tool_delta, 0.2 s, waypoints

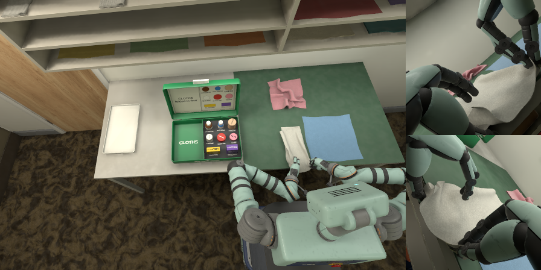R 511 1182 305, -12 99 8, -56 -14 82, 0, tips 13 33 105, 18 39 104, 6 42 105. L 426 1193 315, 27 82 51, -17 56 -81, 51, tips 13 -8 105, 18 -71 105, 4 -72 105. Base. Camera 1209, -7 92 39, 100 7 0

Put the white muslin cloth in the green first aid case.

R500500500t503532483i497482490m498491495 L501500497500500500499t500500500i500500500m500501500 B500500500
